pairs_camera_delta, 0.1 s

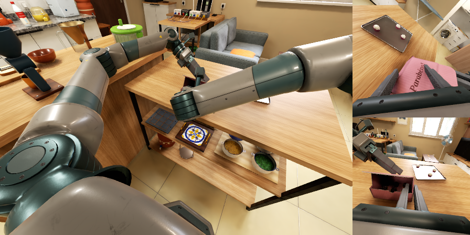R 149 -103 545, 48 -28 83, 84 41 -35, 16. L 142 -192 650, 67 72 17, 3 21 -98, 89. Base. Camera 442, 0 -67 -74

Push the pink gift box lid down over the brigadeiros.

R: position x=-35 y=-3 z=-41 rotation rx=-8.6 ry=-3.3 rz=+2.3 | L: position x=+1 y=+0 z=+1 rotation rx=-0.1 ry=+0.0 rz=+0.0 | base forward=+0 left=+0 turn_left=+0.0
